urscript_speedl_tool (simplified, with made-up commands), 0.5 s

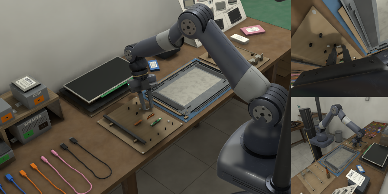R -61 988 1239, 16 91 -39, 93 0 36, 21. Camera 1816, -4 60 80, 100 7 0

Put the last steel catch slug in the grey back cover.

speedl(in_tool([0.003, -0.001, 0.008, 0.01, 0.00, 0.03]), a=5)
rq_move(213)
